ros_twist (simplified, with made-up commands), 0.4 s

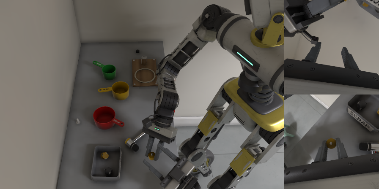R 449 8 70, 48 34 -81, 48 -87 -9, 24. L 478 61 167, 33 -93 17, 91 27 -32, 57. Base. Camera 749 478 991, -33 -59 -73, -88 48 0

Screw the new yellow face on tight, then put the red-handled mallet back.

right_twist: {linear: {x: 0.056, y: -0.005, z: 0.140}, angular: {x: 1.45, y: 0.73, z: -0.54}}
right_gripper: {position: 0.000}
left_twist: {linear: {x: 0.000, y: 0.000, z: 0.000}, angular: {x: 0.00, y: 0.00, z: 0.00}}
left_gripper: {position: 0.057}
cmd_vel: {linear: {x: 0.000, y: 0.000}, angular: {z: 0.000}}
